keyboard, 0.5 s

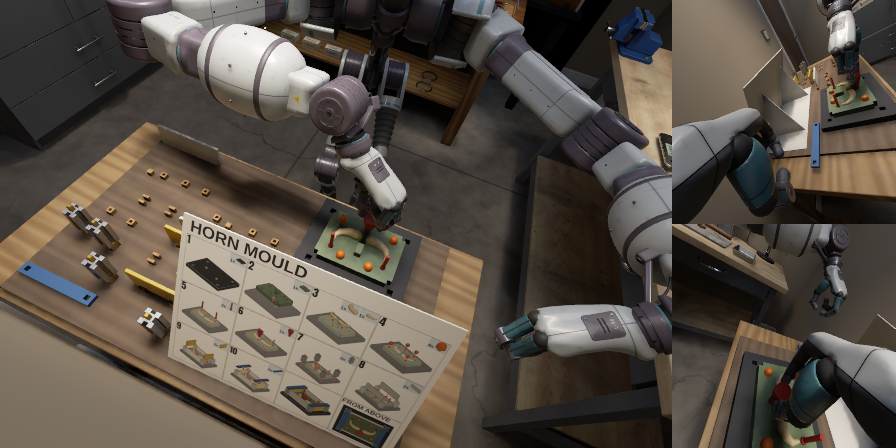R 152 577 411, 1 100 -2, 71 -2 -71, 15, tips 21 33 153, 23 81 155, 9 56 79. L 371 538 147, -13 99 0, 99 13 10, 8, tips 24 -38 133, 26 -79 135, 9 -54 93. Base. Camera 1494, 11 82 56, 99 -13 0

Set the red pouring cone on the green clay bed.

R> f6 x15 thumb 2 0 0
